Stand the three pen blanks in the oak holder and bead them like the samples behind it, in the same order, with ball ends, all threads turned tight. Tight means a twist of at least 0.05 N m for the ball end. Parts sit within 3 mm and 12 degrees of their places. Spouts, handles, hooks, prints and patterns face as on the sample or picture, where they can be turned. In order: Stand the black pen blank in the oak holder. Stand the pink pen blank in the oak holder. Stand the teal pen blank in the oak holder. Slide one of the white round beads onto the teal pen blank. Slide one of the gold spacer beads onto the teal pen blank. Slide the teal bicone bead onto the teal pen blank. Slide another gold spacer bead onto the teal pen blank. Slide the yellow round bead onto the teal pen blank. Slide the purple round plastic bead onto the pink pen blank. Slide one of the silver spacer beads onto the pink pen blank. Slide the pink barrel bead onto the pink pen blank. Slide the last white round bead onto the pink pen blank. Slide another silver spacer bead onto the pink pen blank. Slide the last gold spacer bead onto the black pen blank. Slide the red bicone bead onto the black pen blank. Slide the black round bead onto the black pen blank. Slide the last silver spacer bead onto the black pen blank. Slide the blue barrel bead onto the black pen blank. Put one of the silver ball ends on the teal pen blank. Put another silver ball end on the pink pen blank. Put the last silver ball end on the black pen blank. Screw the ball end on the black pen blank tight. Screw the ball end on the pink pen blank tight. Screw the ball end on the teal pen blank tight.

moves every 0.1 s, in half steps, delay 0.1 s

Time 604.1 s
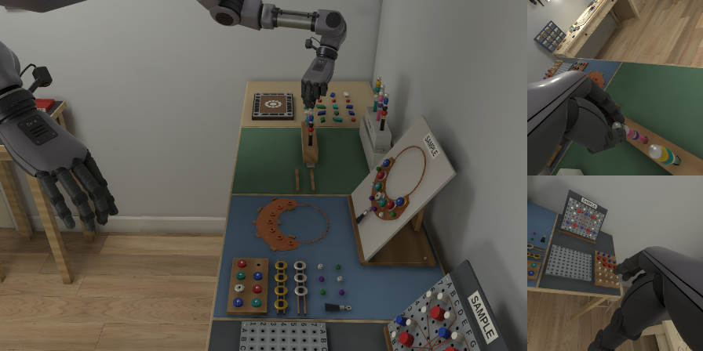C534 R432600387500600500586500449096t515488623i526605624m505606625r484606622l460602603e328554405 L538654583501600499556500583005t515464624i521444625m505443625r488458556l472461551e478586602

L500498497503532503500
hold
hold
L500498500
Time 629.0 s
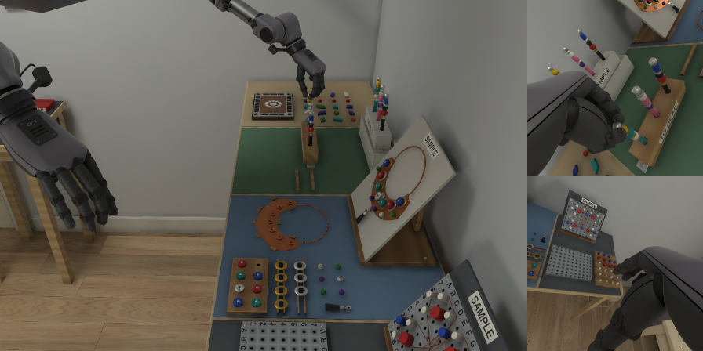C534 R432600387500600500586500449096t515488623i526605624m505606625r484606622l460602603e328554405 L537654597500600501419499558005t515464624i521443625m505444625r488457556l472459551e450571640

L502498501499574502500
L502498501499582502500
L502498501499592502500
L503498500499602502500
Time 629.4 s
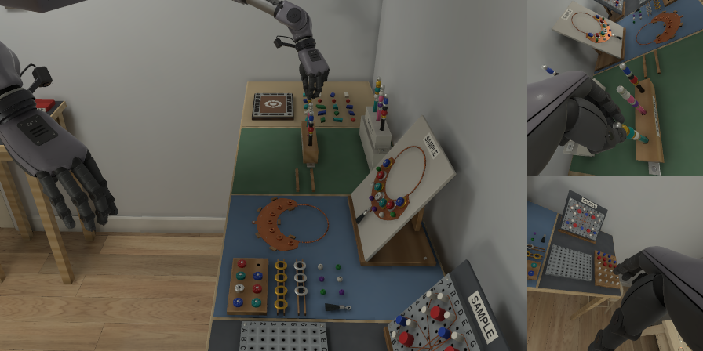C534 R432600387500600500586500449096t515488623i526605624m505606625r484606622l460602603e328554405 L538654598501600501459499591005t515464624i521443625m505444625r488457556l472459551e460571636

L501500498500608503500
L500500497500606503500
L500498497500596503500
L500498497502582504500
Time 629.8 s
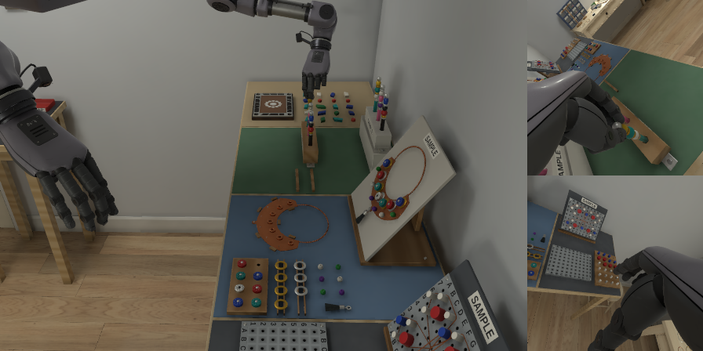C534 R432600387500600500586500449096t515488623i526605624m505606625r484606622l460602603e328554405 L538654598502600500543499590005t515464624i521443625m505444625r488457556l472459551e475581615

L498498496502554504500
hold
hold
L500498500502500501500
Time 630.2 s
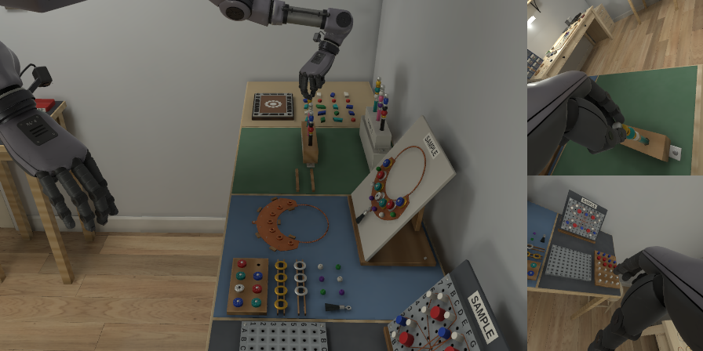C534 R432600387500600500586500449096t515488623i526605624m505606625r484606622l460602603e328554405 L538654598501600499575500566005t515464624i521443625m505444625r488457556l472459551e484582602

Lt500489496i500506498m500505497
Lt500495499i500502499m500502499
L500500500500498500500t501500500i500499500m500499500
L500500500500496500500t500501500
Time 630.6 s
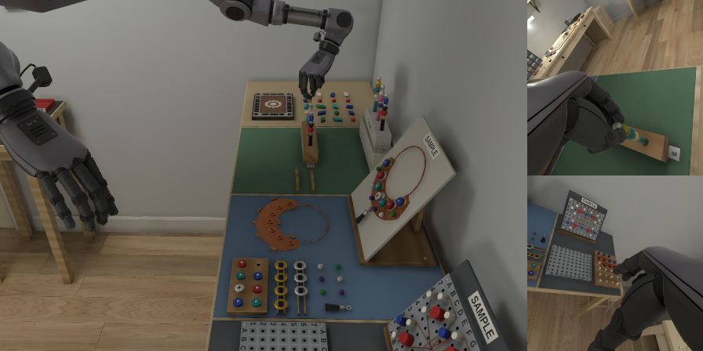C534 R432600387500600500586500449096t515488623i526605624m505606625r484606622l460602603e328554405 L538653598500600500575500566006t515464624i521443625m505443625r488457556l472459551e484582601

Lm500499500
L500500500500498500500t500501500i500499500
L500500500500496500500t500502500i500498500m500498500
L500500500500474500500t500506500i501494500m500493500r500501502l500501502
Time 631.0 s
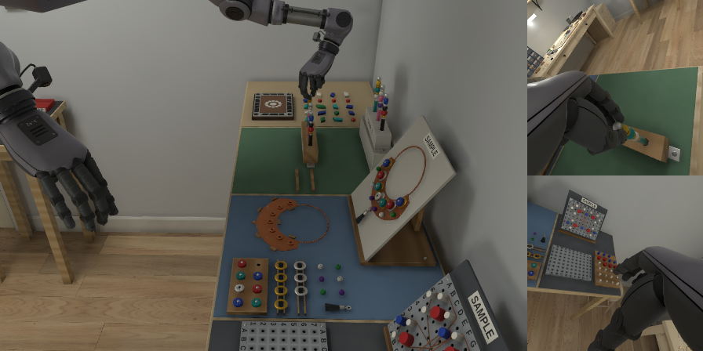C534 R432600387500600500586500449096t515488623i526605624m505606625r484606622l460602603e328554405 L538653598500600500574500567009t515466624i521441625m505442625r488457556l472459551e483582602

L500500500500448500500m500493500r500501505l501502505
L499500504500422500500t500503500m500495500r500503506l501503505
L499500502498404499500m500499500r500502506l500502505
L498500499498396499500r500501505l500501504
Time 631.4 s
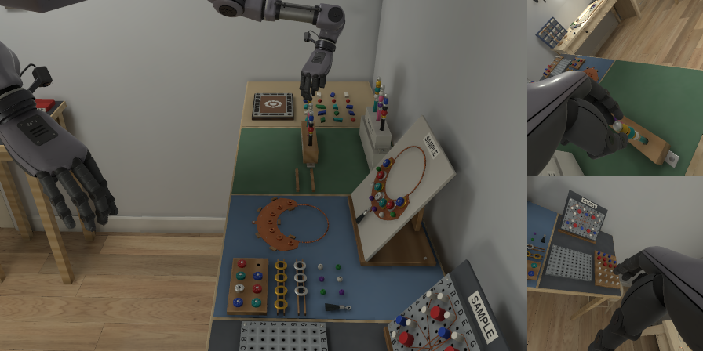C534 R432600387500600500586500449096t515488623i526605624m505606625r484606622l460602603e328554405 L538654598500600501545499589021t515471624i522436625m505435625r488459560l473462555e476581613

L497498497498392499500r500500504l500500503
L497498497498396499500
L497500497497408497500l500500501
L500500497497418497500
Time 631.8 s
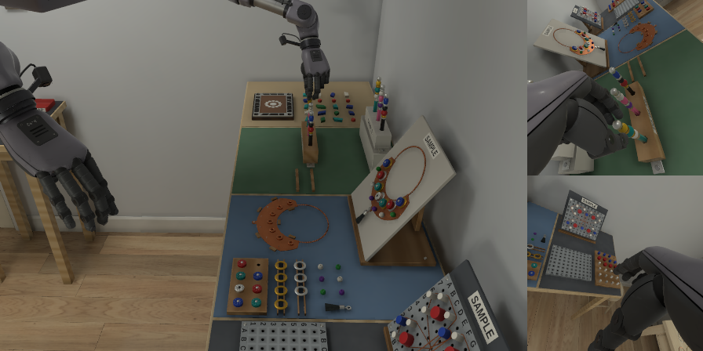C534 R432600387500600501586500449096t515488623i526605624m505606625r484606622l460602603e328554405 L538653598499600502470498595021t515471624i522435625m505435625r489460566l473462559e461572634

L500500497497428497500
L500500494497430497500
L500500494498430499500
L501500496500430497500
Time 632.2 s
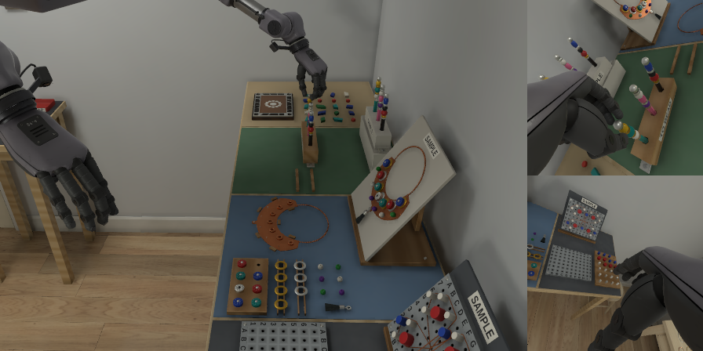C534 R432600387500600500586500449096t515488623i526605624m505606625r484606622l460602603e328554405 L537654598499600500423499564021t515471624i522435625m505435625r489460566l473463559e451570640

L501500498501420498500
L500500497501408498500
L501500498501400498500
L501500498501394498500
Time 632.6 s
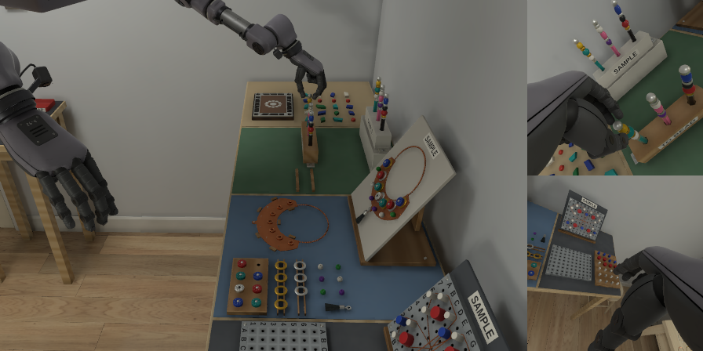C534 R432600387500600500586500449096t515488623i526605624m505606625r484606622l460602603e328554405 L537653597499600500402499518021t515471624i522435625m505435625r489460566l473463559e442582633

L503500497501390498500
L503500497501392498500
L503500500503392500500
L503500500502392501500
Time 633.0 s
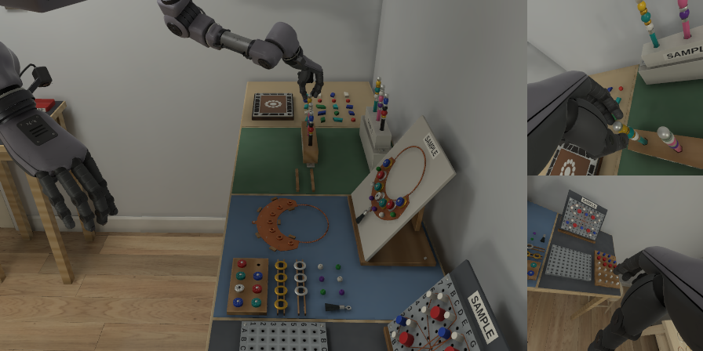C534 R432600387500600500586500449096t515488623i526605624m505606625r484606622l460602603e328554405 L538653597500600499418499443021t515471624i522435625m505435625r489460566l473463559e442599612

L503500497502392501500
L501500498503394503500
L501498498503406503500
L501498498502424501500
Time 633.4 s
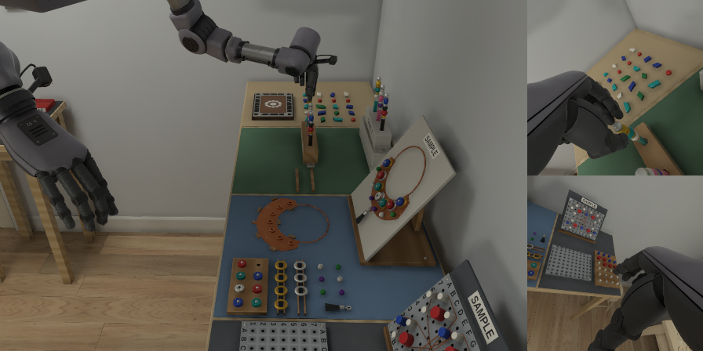C534 R432600387500600500586500449096t515488623i526605624m505606625r484606622l460602603e328554405 L538654597500600499495499400021t515471624i522435625m505435625r489460566l473463559e457603592

L499498502502456501500
L500498500502484501500
hold
L500502500
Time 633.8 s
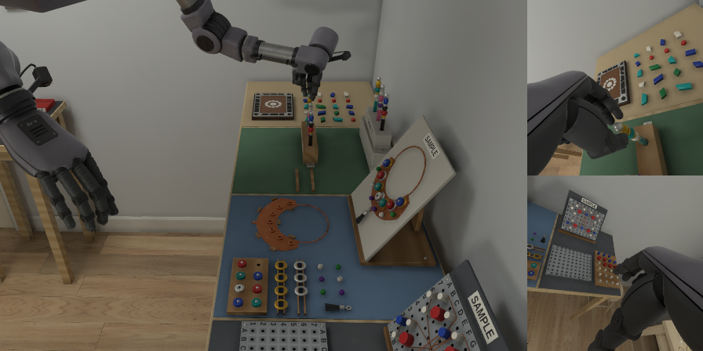C534 R432600387500600500586500449096t515488623i526605624m505606625r484606622l460602603e328554405 L538653597500600500531500405021t515471624i522435625m505435625r489460566l473463559e465600586

Lt500499500i500501500m500502500
L500500500t500496500i500505500m500505500
Lt500496500
Lt500496500i500505500m500505500
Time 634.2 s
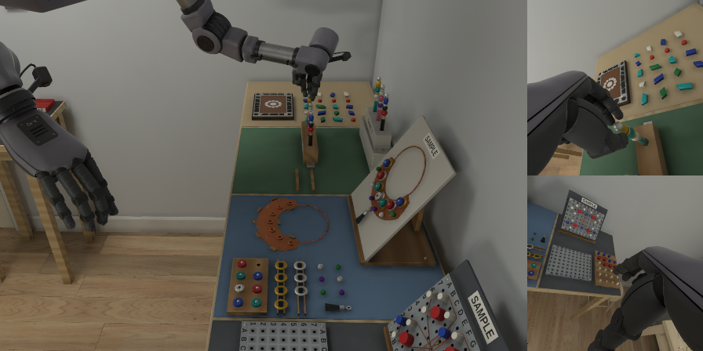C534 R432600387500600500586500449096t515488623i526605624m505606625r484606622l460602603e328554405 L538653597500600500531500405018t515470624i522437625m505437625r489460566l473463559e465600586

Lt500496500i500505500m500505500
Lt500496500i500505500m500505500
Lt500498500i499505500m500505500
Lt500497499i500502499m500501499
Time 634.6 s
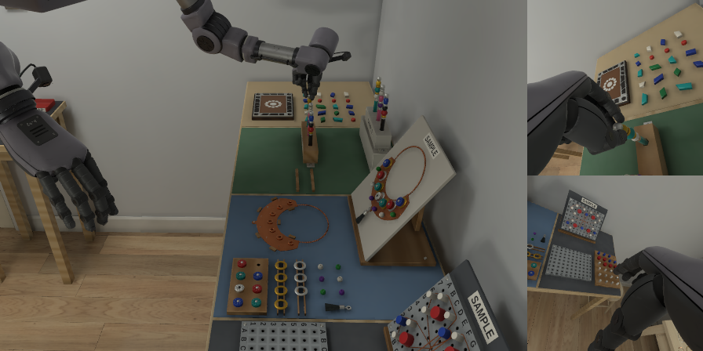C534 R432600387500600500586500449096t515488623i526605624m505606625r484606622l460602603e328554405 L538653597500600500531500405008t515466624i521442626m505443626r489460566l473463559e465600586

Lt501491497i500503498m500503498r500500498l500500498
Lt502485495i500505497m500505497r500500497
L500500500500504500500i499506497m500506497l500500497
L500500500500532500500i499508498m500507497r500500497
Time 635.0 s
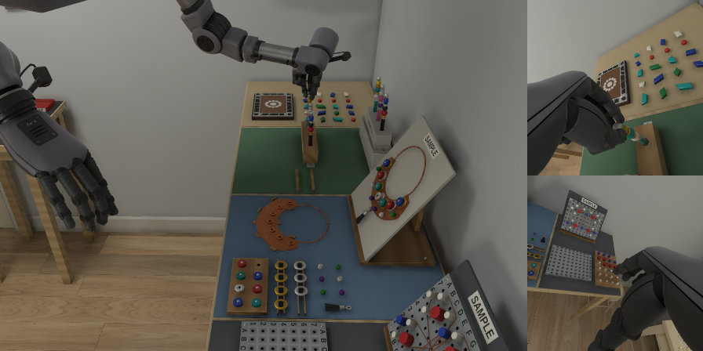C534 R432600387500600500586500449096t515488623i526605624m505606625r484606622l460602603e328554405 L538653597500600500531500405006t515465624i521443625m505443625r489460564l473463558e465600586

L500500500500562500500r500500497l500500498
L497502500500586500500l500500498
L497500500498600499500t501487496m500506497r500500497l500500498
L497500500498606499500
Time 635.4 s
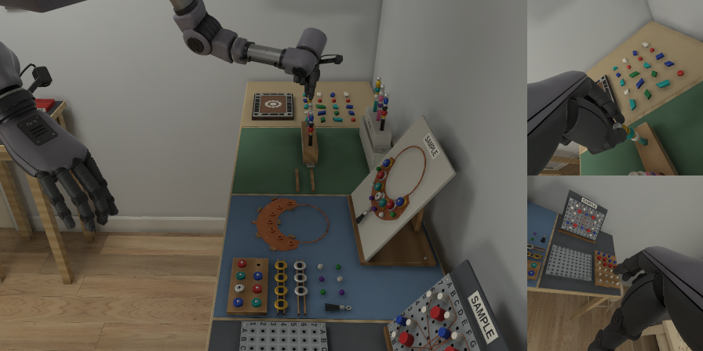C534 R432600387500600500586500449096t515488623i526605624m505606625r484606622l460602603e328554405 L538653597500600500490500401005t515464624i521443626m505444625r489460561l473463555e456603592

L497500500500608500500r500499497l500499498
L498500499500608500500
L497500500497610500500
L499500502497608500500r500499499l500499498
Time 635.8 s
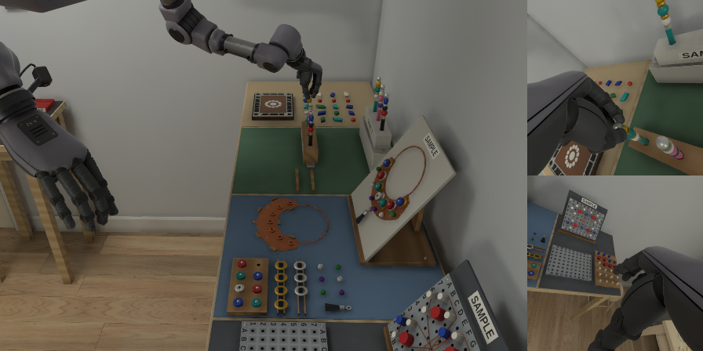C534 R432600387500600500586500449096t515488623i526605624m505606625r484606622l460602603e328554405 L538654597499600501421500438005t515464624i521443626m505444625r488459557l473462553e442599612

L499500502497608500500
L499500502497604500500
L499500502497596500500t500487496r500499499l500499499
L499500502497584500500
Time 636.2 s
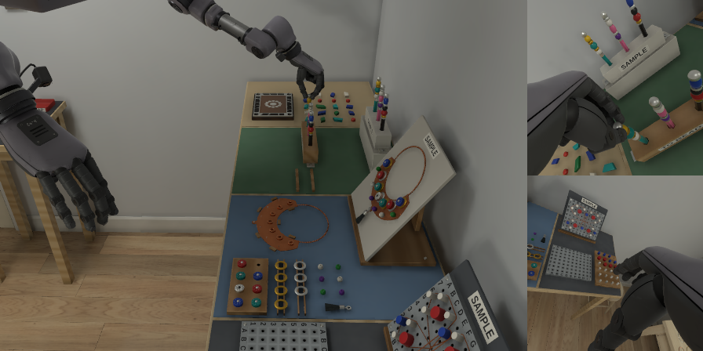C534 R432600387500600501586500449096t515488623i526605624m505606625r484606622l460602603e328554405 L538654597499600501401499514005t515464624i521443626m505444625r488458557l472461551e442582633

L502500504497574500500
L500500506499568502500
L500500503499566502500
L500500503499570502500
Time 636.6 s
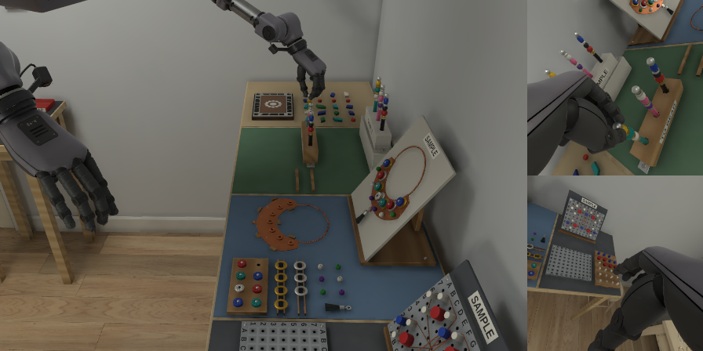C534 R432600387500600500586500449096t515488623i526605624m505606625r484606622l460602603e328554405 L537654598500600501425499566005t514464624i521444626m505444625r488457556l472460551e451570640

L502500501499576502500
L502500501499586502500
L502500501499596502500
L503500500500604503500
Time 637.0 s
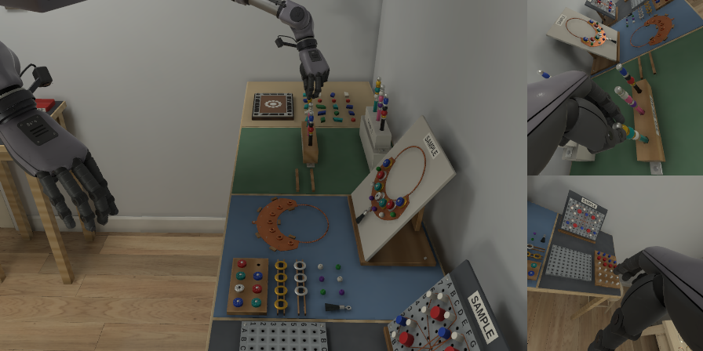C534 R432600387500600500586500449096t515488623i526605624m505606625r484606622l460602603e328554405 L538654598501600501474499596005t514464624i521444626m505444625r488457556l472460551e461572634

L501500498500606503500
L500500497499604504500
L498498496500592506500
L500498494502574504500
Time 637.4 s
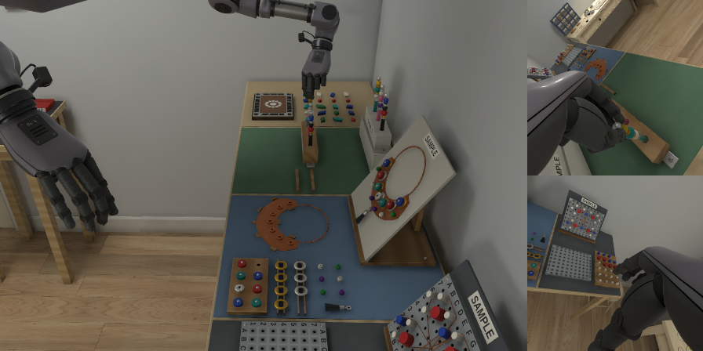C534 R432600387500600500586500449096t515488623i526605624m505606625r484606622l460602603e328554405 L538654599502600500549500587005t514464624i521444626m505444625r488457556l472460551e477581613

L498498496503538503500
L498498499502512501500
hold
Lt502487495m500505498
